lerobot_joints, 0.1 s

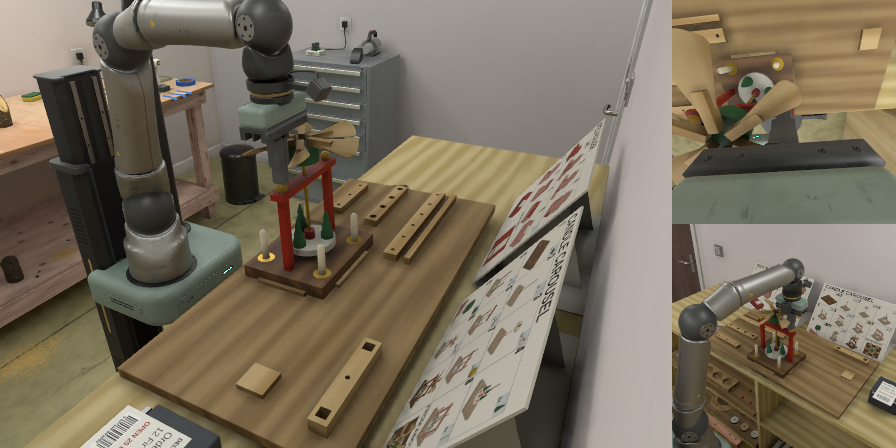R joints 42 8 34 81 -3 91 -8, 474 -90 1069, 3 2 -100, 0 -100 -2, 0. Torso joints 318. Base. Camera 903 -687 1381, -42 77 -48, 88 48 -1
{"j1.pos": 42.1, "j2.pos": 7.6, "j3.pos": 34.2, "j4.pos": 81.5, "j5.pos": -3.1, "j6.pos": 90.7, "j7.pos": -8.0, "grip.pos": 0, "t1.pos": 317.6, "forward.pos": 0.0, "left.pos": 0.0, "turn_left.pos": 0.0}

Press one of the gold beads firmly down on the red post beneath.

{"j1.pos": 41.5, "j2.pos": 9.4, "j3.pos": 34.2, "j4.pos": 80.3, "j5.pos": -3.7, "j6.pos": 91.9, "j7.pos": -7.5, "grip.pos": 0, "t1.pos": 317.0, "forward.pos": 0.0, "left.pos": 0.2, "turn_left.pos": 0.0}
